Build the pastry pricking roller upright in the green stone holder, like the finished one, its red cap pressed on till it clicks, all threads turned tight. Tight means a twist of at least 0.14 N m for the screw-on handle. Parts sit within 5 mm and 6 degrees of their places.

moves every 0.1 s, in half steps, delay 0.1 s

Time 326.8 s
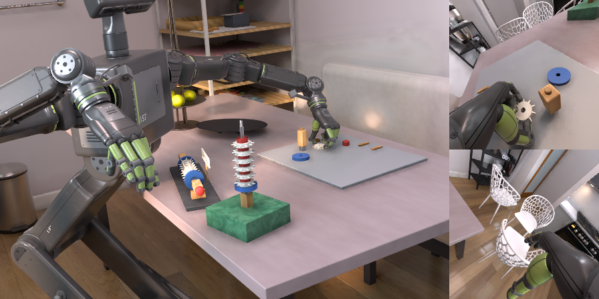C518 R452585487500600500576500435096t515488623i521606624m504606625r487607622l472604602e362566503 L571649703479597488449500586025t516481606i516426608m507457574r490460566l479461560e501579727

Lt501498500i501505500
Lt500498500i500505500
Lt499503500i500505500
Lt499500499i500502499
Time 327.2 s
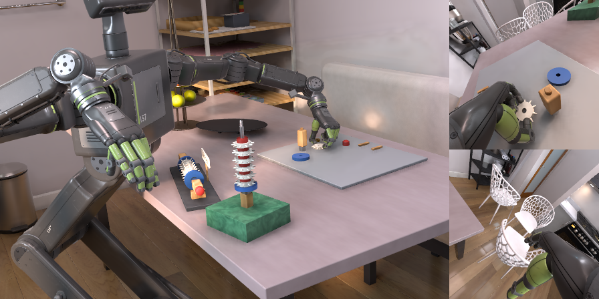C518 R452585487500600500576500435096t515488623i521606624m504606625r487607622l472604602e362566503 L571649703479597488449500586021t517479607i517430608m507457574r490460566l479461560e501578727

Lt500496499i501503498m500500499r500500499l500500498
Lt500494499i500503498m500500497r500500497
Li501504498l501500497
L500494498m500500497r500500497
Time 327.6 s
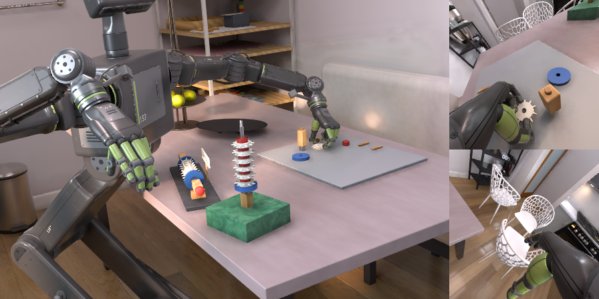C518 R452585487500600500576500435096t515488623i521606624m504606625r487607622l472604602e362566503 L571649703479597488449500586020t517478606i517430608m507457571r490460563l479461558e501578727

L500482498m500500497r500500497l501500498
L498454498m500500497r500500497l500500498
L496426494
L490402475500502500500i500505499m500500497r500499497l500500498
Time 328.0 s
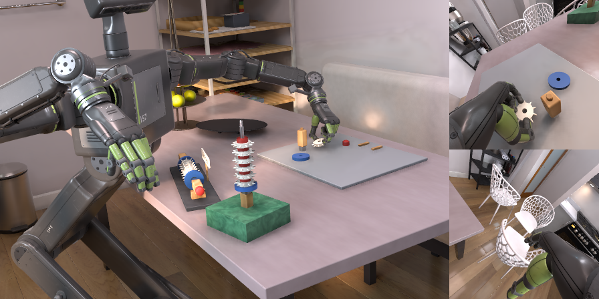C518 R452585487500600500576500435096t515488623i521606624m504606625r487607622l472604602e362566503 L570642702479597488449500586019t516478607i517430608m507457568r490460561l479461555e500577728

L481392453500504500500
L471400428500510502500
L462416409500514502500m500499498r499499499l500499499
L457434395500516502500e496482506
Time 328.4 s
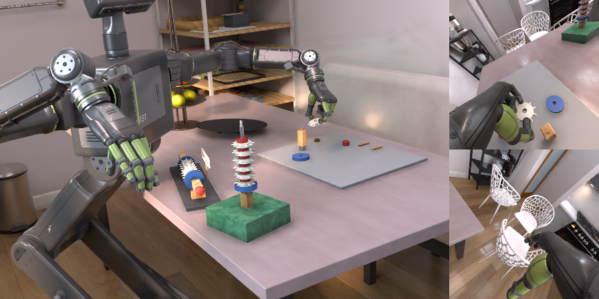C518 R451585487500600500576500435096t515488623i521606624m504606625r487607622l472604602e362566503 L564620688478597490455500589019t517478607i517431608m507456565r490459558l479460553e494570733

L453448389498516500500e504484502
L451454383498516500500
L451456385498516502500
L451454385498514502500
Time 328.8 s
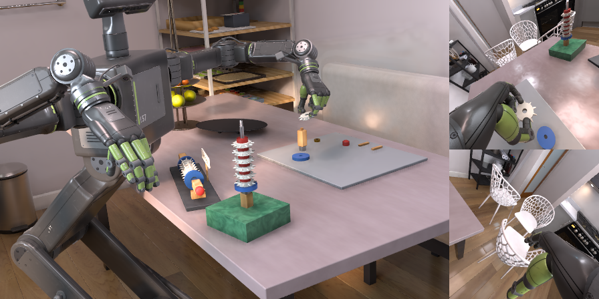C518 R451585487500600500576500435096t515488623i521606624m504606625r487607622l472604602e362566503 L555610667478597492464500593020t517478607i517431608m507456564r490458558l478460553e495567733

L451456385500514500500
L451454385500516500500e540484464
L451454387498516500500e547482457
L451454387498516502500e549480449
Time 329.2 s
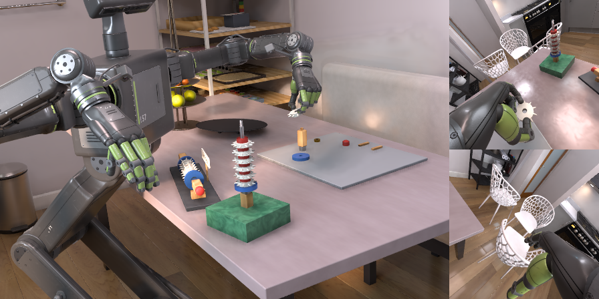C518 R452585486500600500576500436096t515488623i521606624m504606625r487607622l472604602e362566503 L544601643477597495475499597020t517478607i517431608m507456564r490458558l478460553e503565727

L451456387498516502500e554478437
L451456387500516500500e555472427
L453454387500514500500
L451456387498512500500
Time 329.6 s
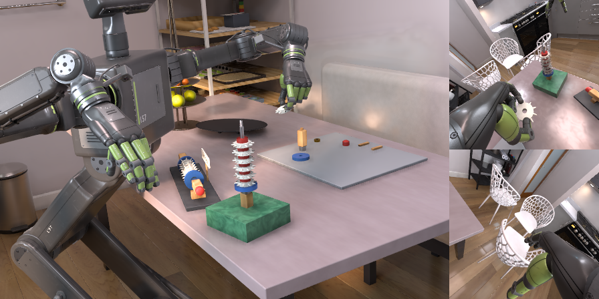C518 R452585486500600500576500435096t515488623i521606624m504606625r487607622l472604602e362566503 L533591618476597497487499599020t517478607i517430608m507456564r490458558l478460553e514560714

L451456387498508500500
L451460387e534462406
L451464387e526458403
L451476391e520466399
